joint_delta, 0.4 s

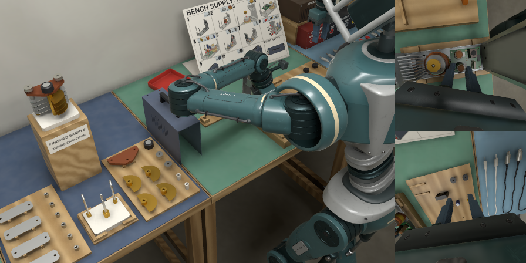R joints 93 58 -91 91 -88 91 -147, 494 -333 157, 0 0 -100, 0 -100 0, 35. L joints 82 33 -96 114 90 -66 -30, 354 19 80, -12 -33 -94, -94 34 0, 24. Torso joints 450. Base. Camera -459 839 1001, 63 -40 -67, -57 -82 -4

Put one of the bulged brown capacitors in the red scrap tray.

L496499498500495502501476
